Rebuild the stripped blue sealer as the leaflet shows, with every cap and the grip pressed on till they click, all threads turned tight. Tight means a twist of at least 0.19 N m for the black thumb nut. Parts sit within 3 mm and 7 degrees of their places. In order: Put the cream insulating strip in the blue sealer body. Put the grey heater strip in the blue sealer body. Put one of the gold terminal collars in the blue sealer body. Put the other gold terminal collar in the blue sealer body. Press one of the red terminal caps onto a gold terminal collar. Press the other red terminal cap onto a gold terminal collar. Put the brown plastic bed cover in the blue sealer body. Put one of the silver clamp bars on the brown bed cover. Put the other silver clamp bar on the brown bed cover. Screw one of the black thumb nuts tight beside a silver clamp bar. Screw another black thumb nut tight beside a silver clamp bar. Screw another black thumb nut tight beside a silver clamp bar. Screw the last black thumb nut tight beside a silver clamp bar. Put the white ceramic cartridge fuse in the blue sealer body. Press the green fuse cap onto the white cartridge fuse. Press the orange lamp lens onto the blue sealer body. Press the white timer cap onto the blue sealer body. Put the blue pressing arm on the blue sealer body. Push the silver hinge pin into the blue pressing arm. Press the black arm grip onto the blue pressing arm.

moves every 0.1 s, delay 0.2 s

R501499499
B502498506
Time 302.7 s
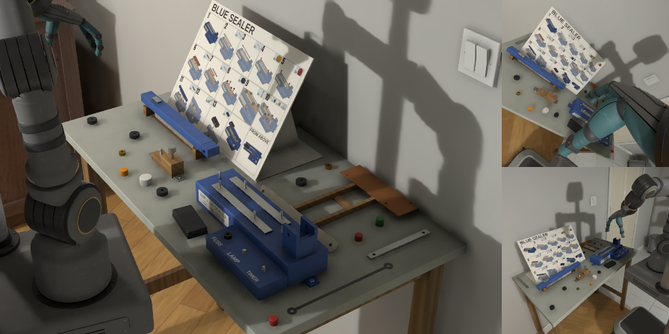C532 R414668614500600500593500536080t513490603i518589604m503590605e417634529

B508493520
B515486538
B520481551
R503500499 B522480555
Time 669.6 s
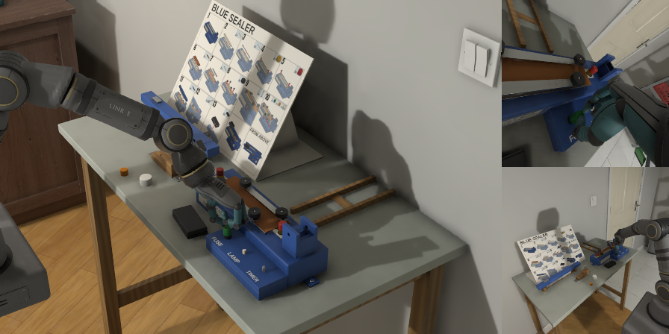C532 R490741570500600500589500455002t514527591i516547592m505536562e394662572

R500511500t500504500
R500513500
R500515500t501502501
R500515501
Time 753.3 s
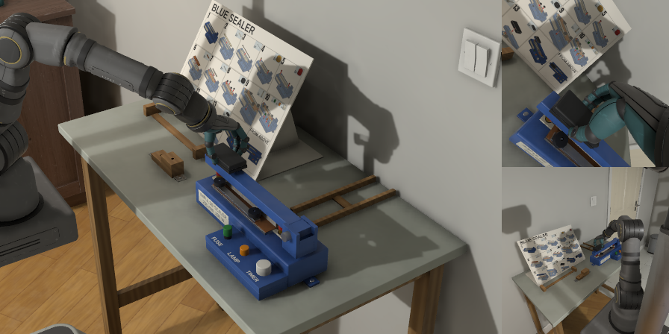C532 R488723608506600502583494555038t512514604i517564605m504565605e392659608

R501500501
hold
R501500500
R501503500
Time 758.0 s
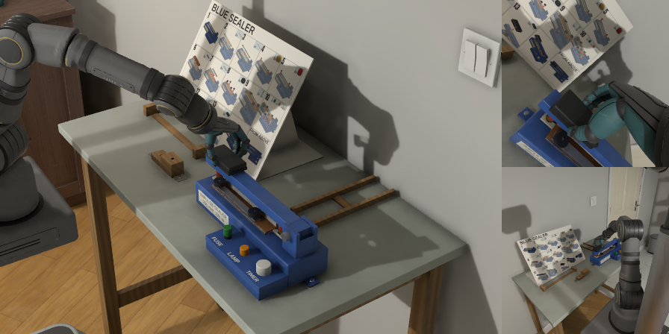C532 R488724608506600502583494556038t514514604i518564605m504565605e392659608

R499502500
R499502500
R499501501
R499501502
hold
R500500503
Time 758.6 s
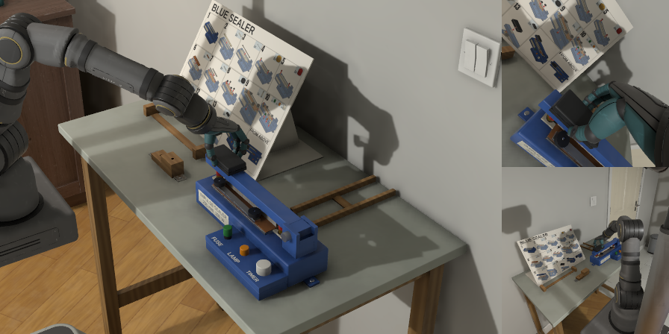C532 R488724608506600502583494555038t513514604i517565605m504565605e392659608

R501500503
R501501503
R501502501
R500503501
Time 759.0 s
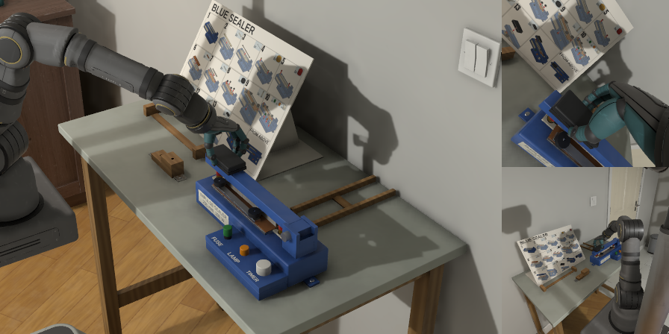C532 R488724609506600502583494555038t513514604i517564605m504565605e392659609

R501503501
hold
R501502500
R502501501
hold
R503501501
R503500500
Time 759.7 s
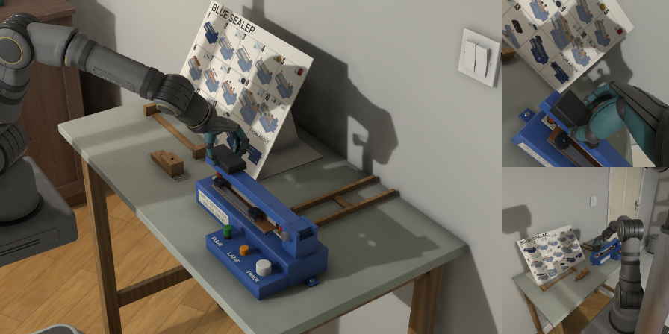C532 R488724609506600502583494555038t513514604i517564605m504565605e392659608

R503500500
R502500499
R502499498
R502500498
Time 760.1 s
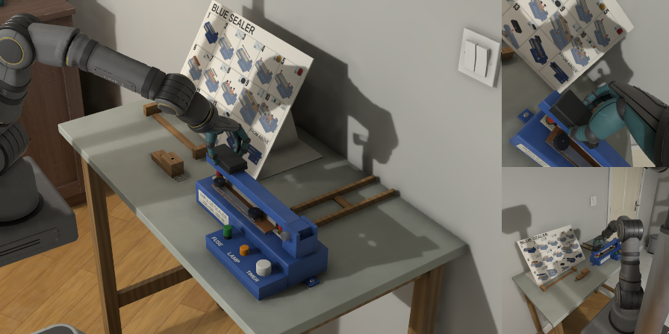C532 R489724609505600502583495556038t513514604i517564605m504565605e392659608

R501502499
R501503499
R501504500
hold
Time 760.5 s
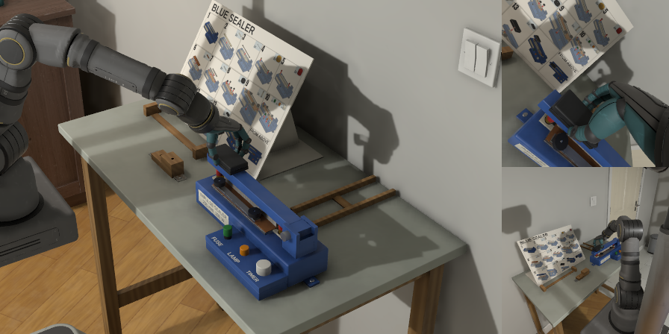C532 R489724609505600502583494556038t513514604i518564605m504565605e393660608

R500503499
R501502499
R501501498
R501502499
hold
R500503500
R500504500
hold
R501503498
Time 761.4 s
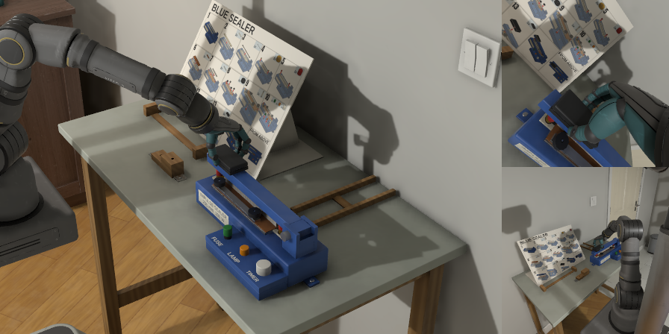C532 R489724609506600502583494555038t514514604i518564605m504565605e393660608

R500502498
R500502499
R500503499
R500504500t500528492
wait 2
R500503498
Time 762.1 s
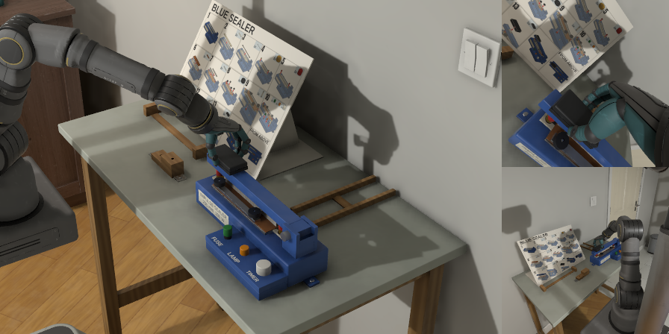C532 R489724609506600502583494555038t513514604i517565605m504565605e392659608

R499503496
R500502496
R499501497
R500501499
R500502500
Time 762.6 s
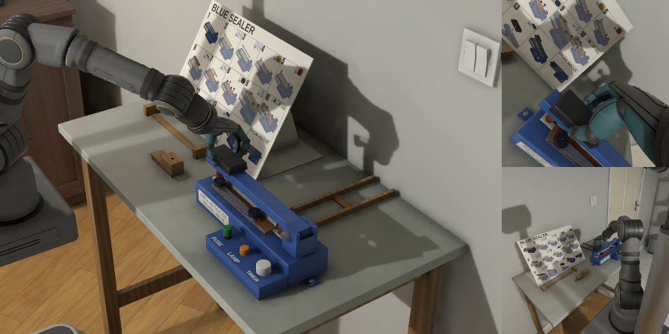C532 R488724608506600502583494556038t513514604i518565605m504565605e392659608

R500503501i500483496m499489496
hold
R501504500
R500503499
R499502498
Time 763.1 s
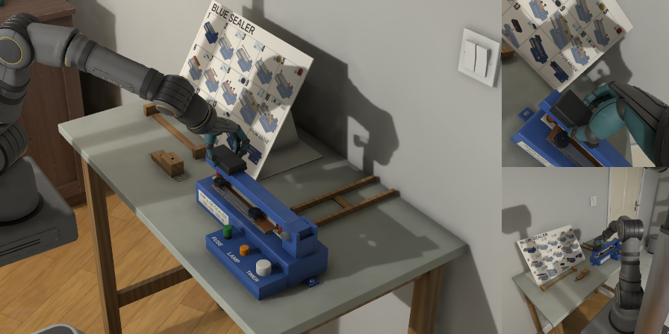C532 R488724608506600502583494555038t513514604i518565605m503565605e392659608

hold
R499501499
hold
hold
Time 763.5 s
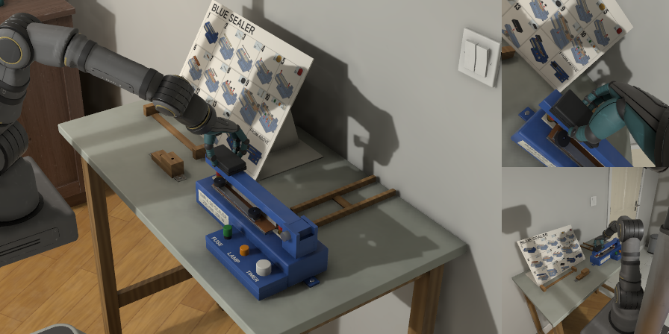C532 R488724608506600502583494556038t513514604i518565605m503565604e392659608

R499500501
hold
R500501502
R501502502
hold
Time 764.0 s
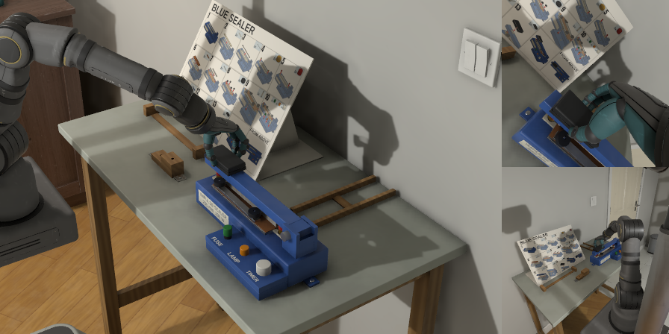C532 R487724608506600502583494555038t512514604i518565605m503565604e391659608

R500503501
hold
R501503501
R501502502
R501501503t504528492m501489497
R500501502
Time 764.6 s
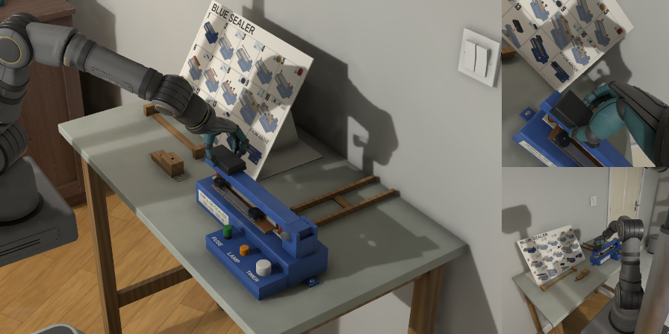C532 R488724608506600502583494555038t511514604i518564605m503565604e391659608

R500500503
R501500503
R502500502
R503499502
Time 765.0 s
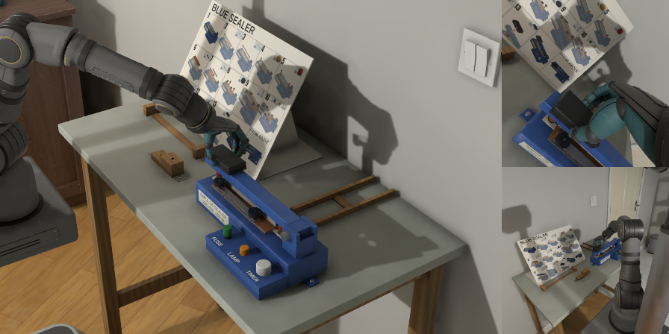C532 R488724609506600502583494555038t512514604i518564605m503565604e391659609

hold
R502501502
R501502502
R500503501
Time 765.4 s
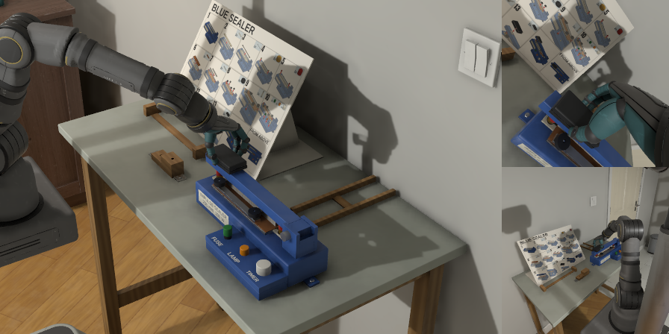C532 R488724609505600502583495555038t512514604i518564605m503565604e392659609

R500503501
hold
hold
R501502501
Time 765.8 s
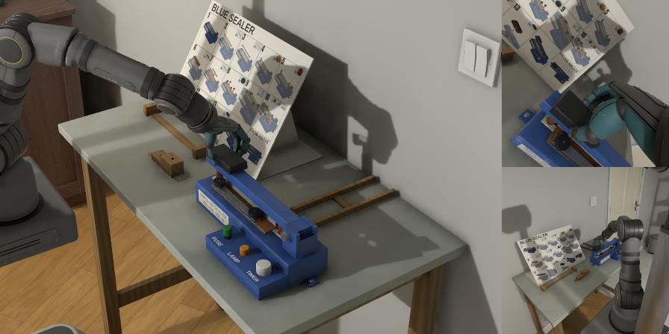C532 R488724609506600502583494555038t512514604i518564605m503565604e392659609

R502501500
R502501501
R502500500
R502500500
R502500499
R502499498t504528492m500489498
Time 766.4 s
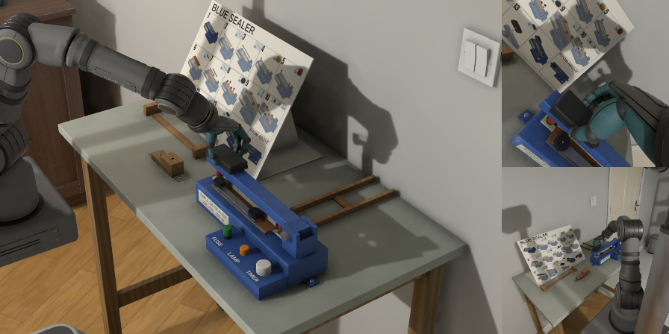C532 R489724609505600502583495556038t512514604i518564605m503565604e392659609

R502500497
R502501498
R501502499
R501503499
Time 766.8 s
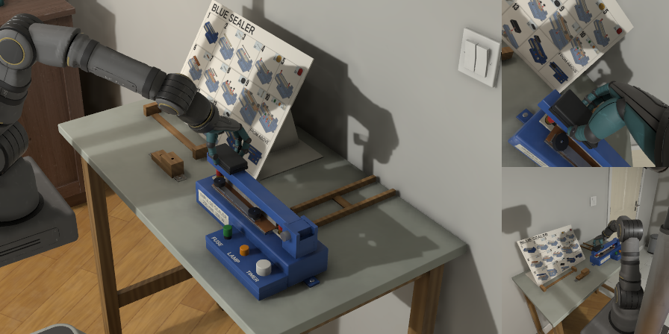C532 R489724609505600502583494556038t514514604i518564605m503565605e393660608

R501503500
hold
R500503499
R501502499
R501501498t500528492
R501502498
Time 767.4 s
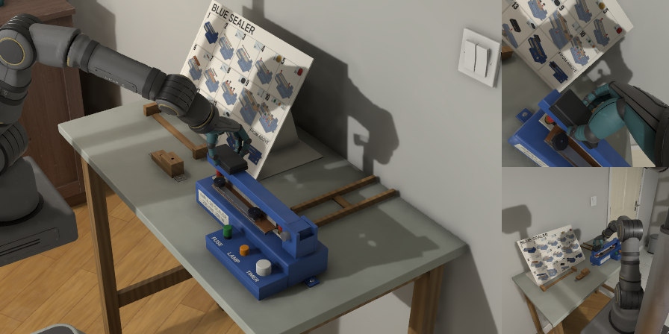C532 R489724609506600502583494556038t515514604i518565605m503565605e393660608

R500501497
R500500497
R500501497
R500500496
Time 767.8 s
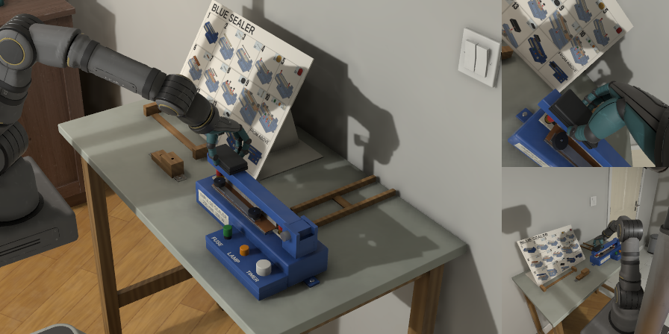C532 R489724609506600502583494556038t515514604i518565605m503565605e393660608

R500500498
R501501499
R501502500
R501503500
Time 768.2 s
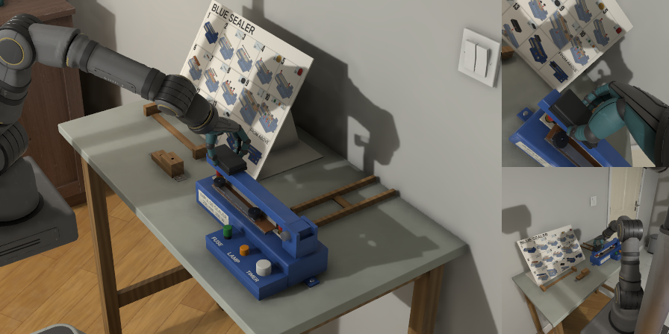C532 R489724608505600502583494556038t515514604i518564605m503565605e393660608

hold
R501504499
R501503498t499528492
R501502497
R499502497
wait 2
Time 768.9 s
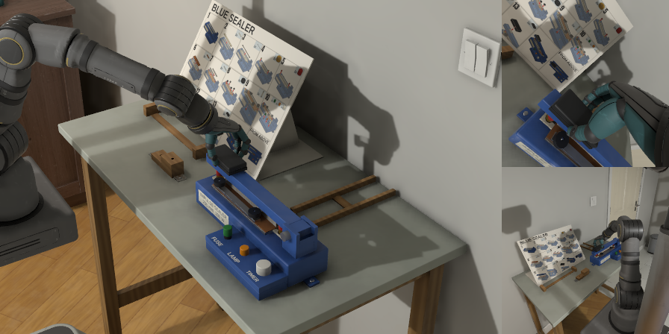C532 R489724608506600502583494556038t514514604i518565605m503565605e393659608

hold
hold
R501501498
R501500498
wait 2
R501501498t498521495i499487498m501492498
Rt499507499i500495499m500497499
Rt500499500i500501500m500501500
Rt500499500i500501500
R501500498t500498500i500502500m500502500
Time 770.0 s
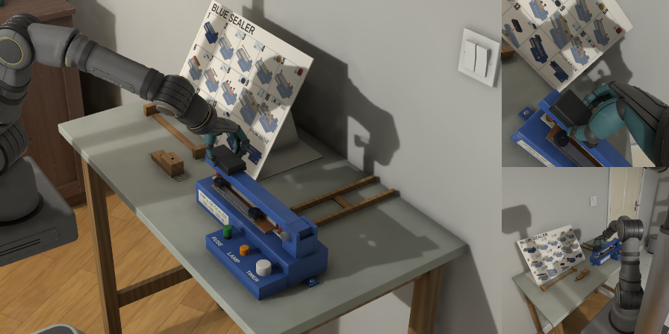C532 R488724608506600502583494556039t514513604i519565605m504565605e392659608

R501498499t500498500i500502500m500502500
R500494500t499494500i500505500m500506500
R500491501t499495500i499505500
R500488501t499497500m500503500
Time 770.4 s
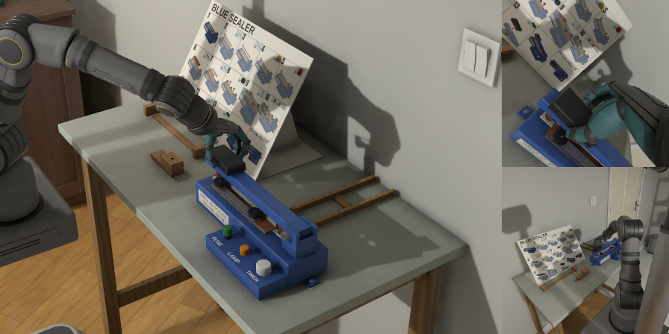C532 R488724607506600502583494555044t514511604i519568605m504568605e392659608

R500488500i499500500m499500500
R500491500t499500500i500499500m500499500
R501495500
Rt499501500
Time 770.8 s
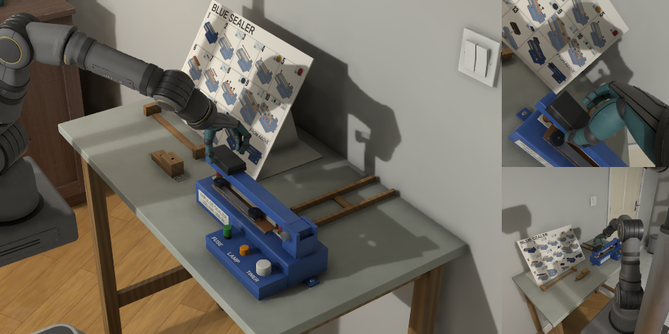C532 R488720607506600502583494555052t514507605i518572605m503572605e391659608

hold
hold
R500500501500500501500t500503500i500497500m500497500
R500501501500500502500t500508500i500492500m500492500
Rt500512500i500488500m500488500
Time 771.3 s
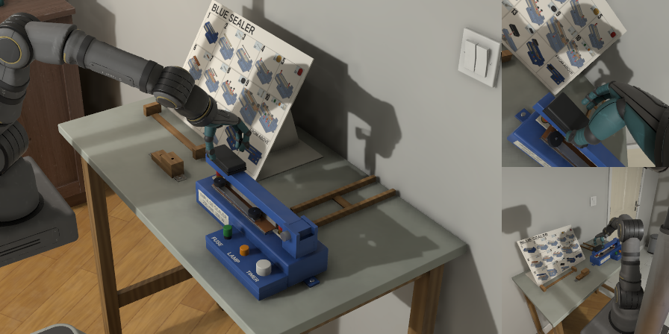C532 R488719607506600502583494555051t513507605i518571605m504571605e391659608

R501502501499500502500t500511500i500488500m500488500
R501502501499500503500t500510500i500495500m500495500
R501502501499500503500t500503500i500495500m500495500
R501501501499500503500t500503500i500496500
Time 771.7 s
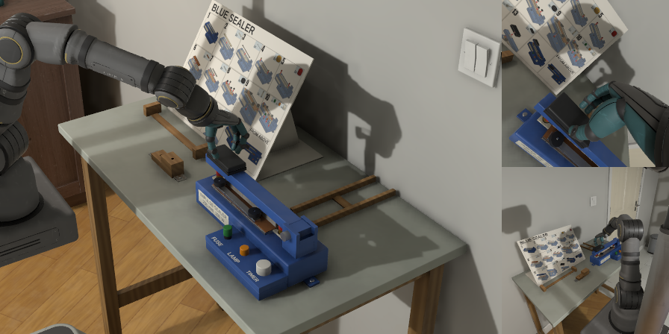C532 R488720608504600502583496555030t513517605i518560605m504560605e392659608

R501502501t500503499i500497499m500498499
R501504501t501512497i500492498m500496499
R501506501500500501500t502521493i499487496m500493498
R501509501t503525490i499485494m500492497
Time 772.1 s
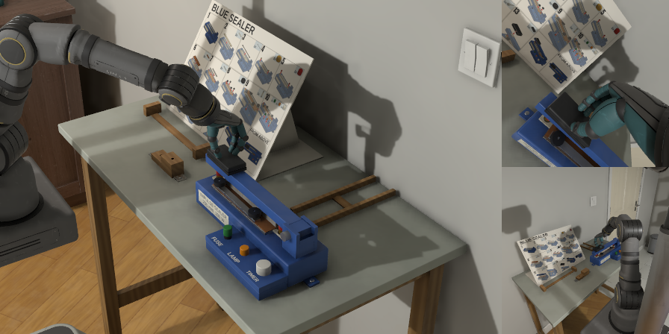C532 R488720608500600500583500556021t513522605i518555605m504556605e393660608

R501512501t500494502i500506502m500502501
R500512500m500507504
R500514500i501512504m500509504
R501516500t499485504i501513504m499509504
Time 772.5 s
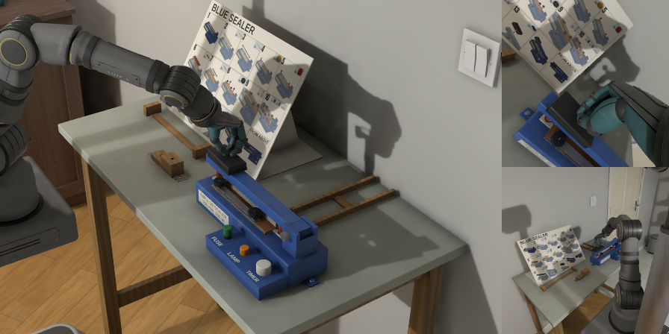C532 R489721608500600500583500556000t513537600i517545602m504548602e394660608

R501515500t499484504i501515504m499510504
R501510500t499481505i501516505m499511505
R501504500t499479505i501518505
R501500500t499478505i501519504m499512505
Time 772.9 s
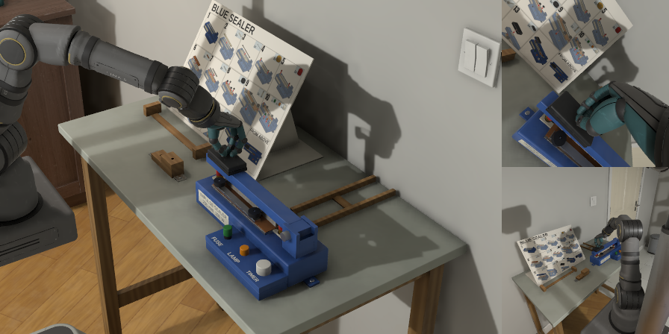C532 R488721608501600501583499555001t513535601i517546603m504550603e394660608

R501498501t499480503i501517502
R501498500
Rt500502499i500498499
Rt500510499i499490499m500503501
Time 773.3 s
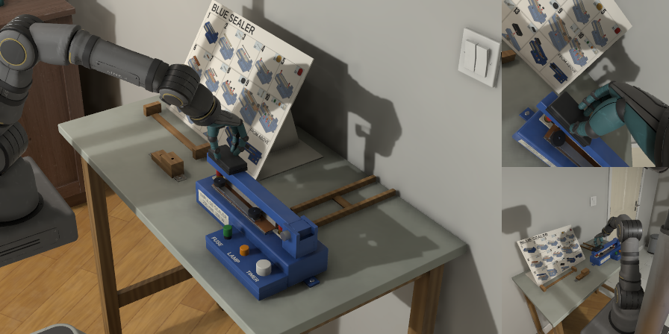C532 R488720608500600500583500556031t513516606i518563607m503557606e394660608

R500500500t500511499i499490499m501500500
Rm501498499
Rt500504499i500497499m501497498
Rm500496498
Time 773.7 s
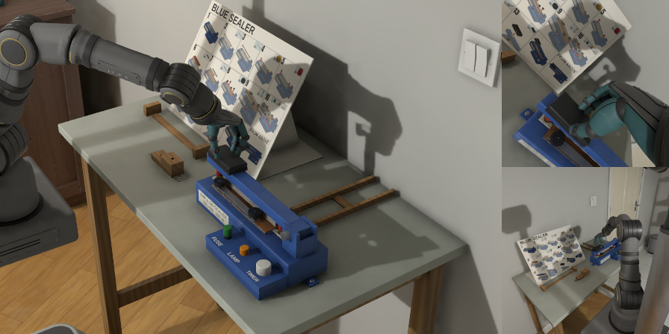C532 R488720608500600500583500556027t512520605i518558606m503561608e394660608

Rt500498500i500502500m500499499
Rt500492500i500508500m500505499
Rt500487500i500514500m500511499
Rt500483500i500517500m500515500
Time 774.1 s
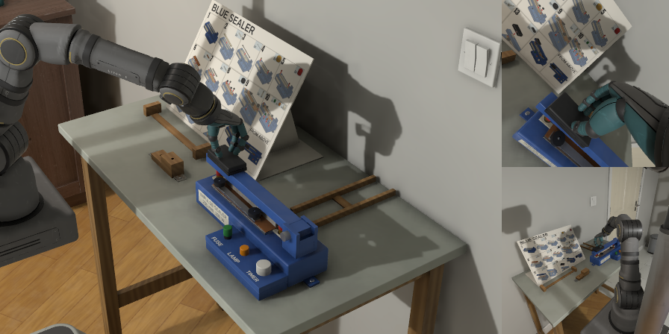C532 R488720608500600500583500556022t512523605i518556605m504558606e394660609

Rm500512500
hold
hold
hold
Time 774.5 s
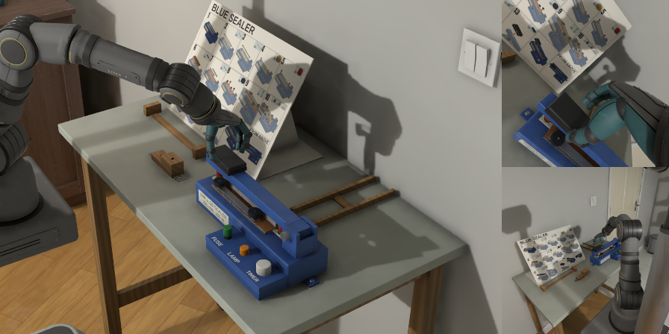C532 R488720608500600500583500556054t512506605i518573605m504573605e394660609

hold
R501504502
R502508504
R502512504
R501513502499500499500
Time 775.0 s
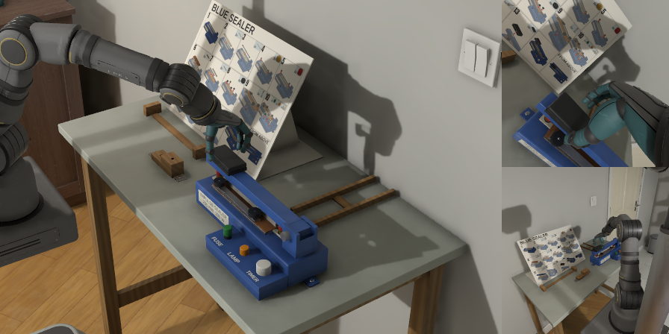C532 R489721608500600500583500556058t512504605i518574605m504575605e394660609

R501509501
hold
R500501500500500500500
R500500500
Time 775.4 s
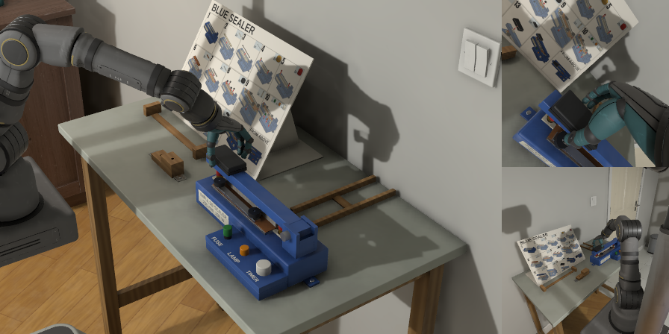C532 R489724609500600500583500556058t512504605i518574605m504575605e394660609

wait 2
Rt500503500i500495500m500495500
hold
Rt500503500i500495500m500495500
Rt500503500i500495500m500495500
Rt500503500i500495500m500495500
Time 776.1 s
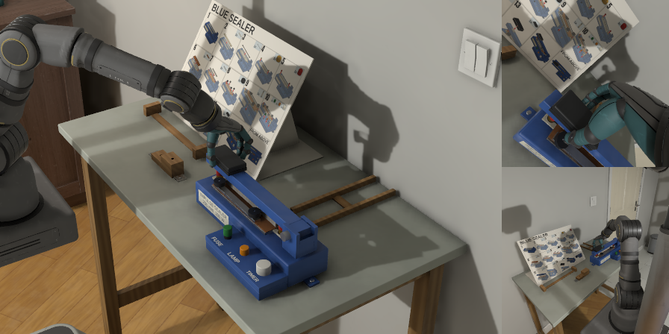C532 R489724609500600500583500556052t512506605i518571605m504571605e394660609

Rt500503500i500495500m500495500
Rt500503500i500495500m500495500
Rt500504500i500499500m500495500
Rt500499500m500499500
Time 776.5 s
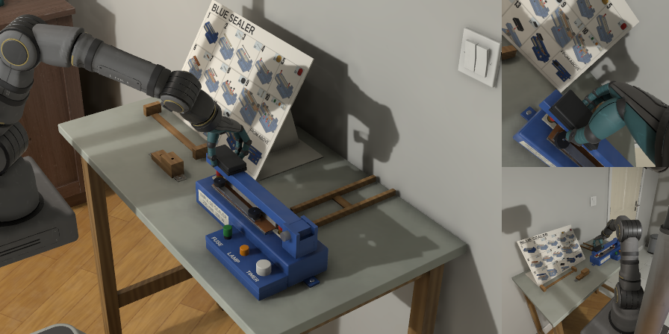C532 R489724609500600500583500556044t513509605i518566605m504566605e394660609

Rt500504499i500497499m500499499
Rt501508499i500494499m500498499
Rt501511499i500493499m500497499
hold
Rt500511499i500492499m500495499
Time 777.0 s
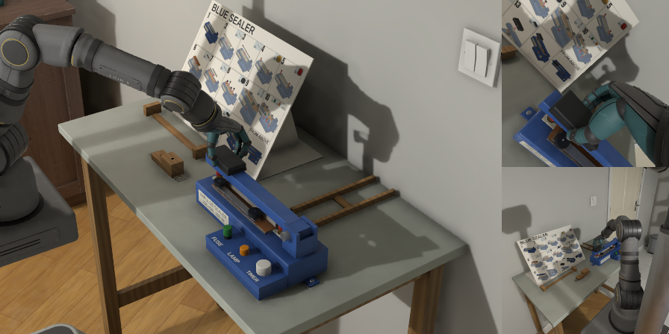C532 R489725609500600500583500556040t513510604i518564605m504564605e394660609

hold
hold
R500500500
R499500499
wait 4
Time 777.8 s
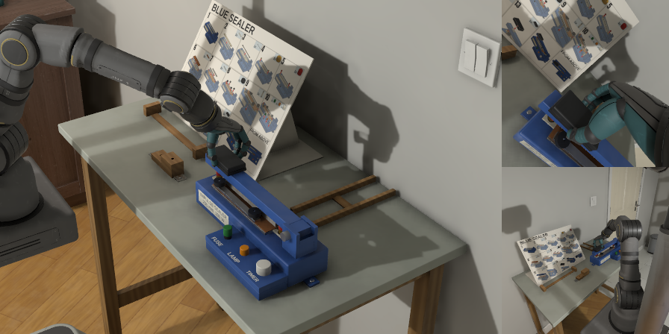C532 R489725609500600500583500556039t513511605i518563605m504563605e394660609

Rt500506500i500496500m500498500
Rt499500500i500499500m500499500
Rt500499500i500501500m500501500
R500500500t500498500i500502500m500502500
Rt500498500i500502500m500503500
Rt500497500i500503500m500503500
Rt500493500i500509500m500509500
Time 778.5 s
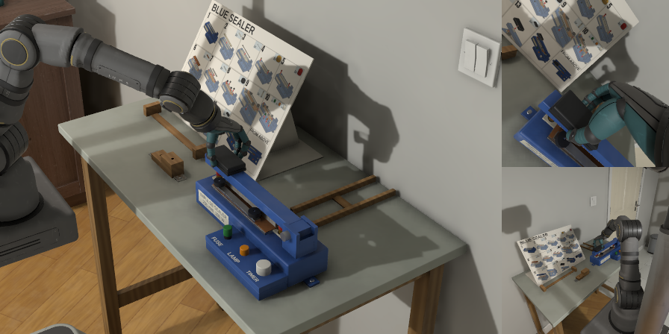C532 R488725609500600500583500555044t512509605i518565605m504565605e394660609

Rt500496500
hold
hold
R500496500
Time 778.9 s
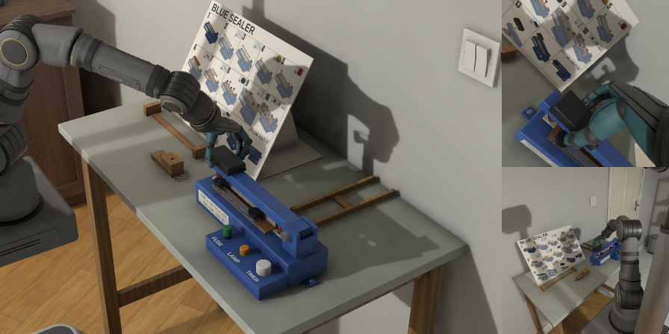C532 R488725609500600500583500556057t512504605i518573605m504573606e394660609

R500489500
R500484500
R501483501
R501488500
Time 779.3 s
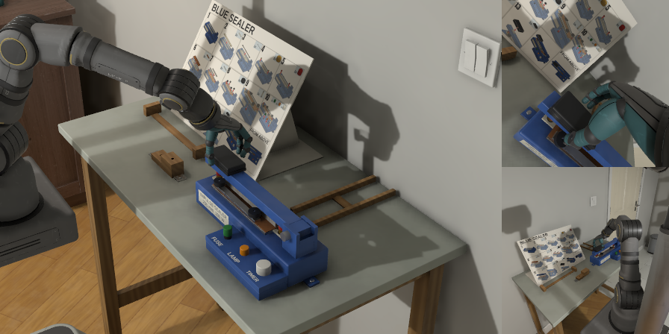C532 R488722609500600500583500555058t512504605i518574605m504574605e394660609

R501493500
hold
hold
hold
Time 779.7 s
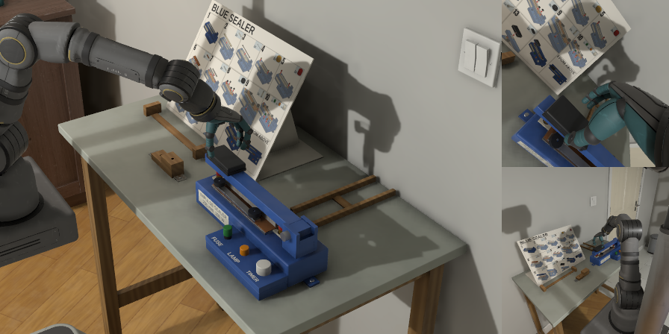C532 R488719609500600500583500556058t512504605i518574605m504574605e393660609

R500492500t500497500i499503500m500504500
R498483499t500492500i499509500m500509500
R493473496
R488469492
R483471489
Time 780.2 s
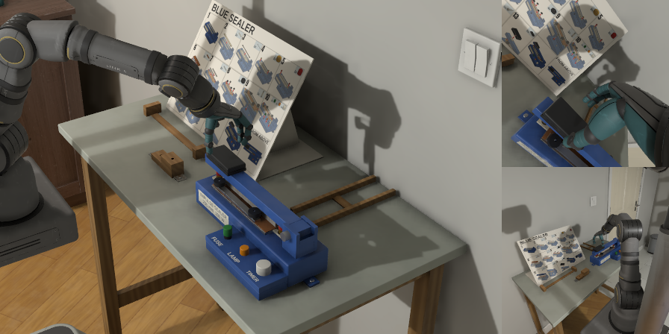C532 R488715608500600500583500556069t512499605i518580606m504580606e393659609

R481476488
R484482490
R488488493
R493493496
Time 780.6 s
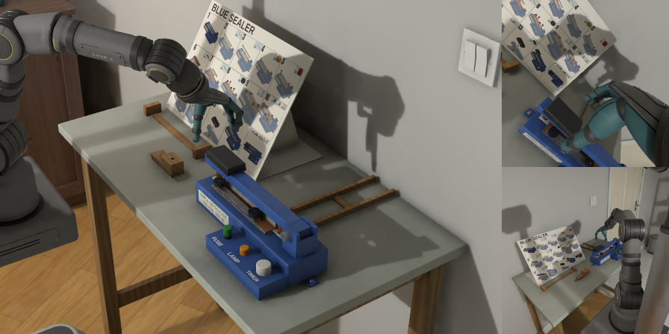C532 R482706605500600500583500555075t512496605i517583605m504583605e388658610

hold
hold
hold
hold
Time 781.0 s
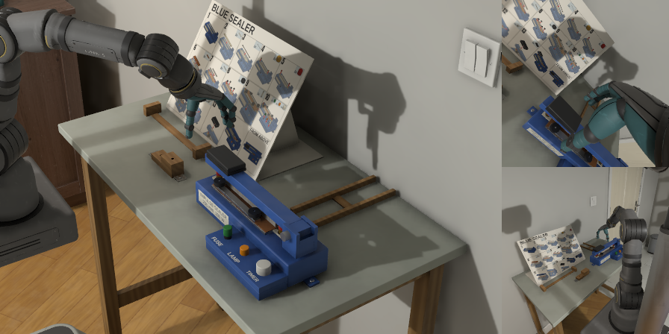C532 R480703603500600500583500555075t512496605i517583605m504583605e385657610

hold
hold
hold
hold
